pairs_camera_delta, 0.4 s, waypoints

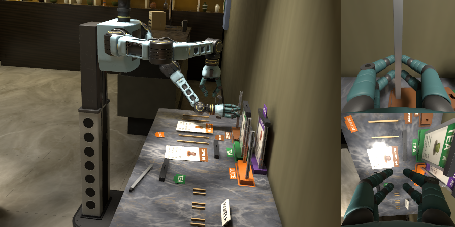R 186 -95 1665, -1 94 34, 99 6 -13, 20, tips 18 -18 131, 19 18 131, -19 18 131, -19 -18 131. L 388 -11 2045, 99 8 -8, -10 34 -94, 6, tips 19 11 129, 19 -11 130, -19 -11 130, -19 11 130. Base. Camera 782, 5 -94 -34

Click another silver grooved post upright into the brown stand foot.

R: position x=+2 y=+0 z=+1 rotation rx=-0.5 ry=+0.0 rz=+0.1 grip=-1 thumb thumb_x=+0 thumb_y=+1 thumb_z=+0 index index_x=+0 index_y=+0 index_z=+0 middle middle_x=+0 middle_y=+0 middle_z=+0 ring ring_x=+0 ring_y=+0 ring_z=+0 | L: position x=-1 y=+2 z=+1 rotation rx=-0.5 ry=-0.1 rz=+0.5 grip=-6 thumb thumb_x=+0 thumb_y=-31 thumb_z=-21 index index_x=+0 index_y=+45 index_z=-40 middle middle_x=+0 middle_y=+45 middle_z=-42 ring ring_x=+0 ring_y=-45 ring_z=-40 | base forward=+0 left=+0 turn_left=+0.0
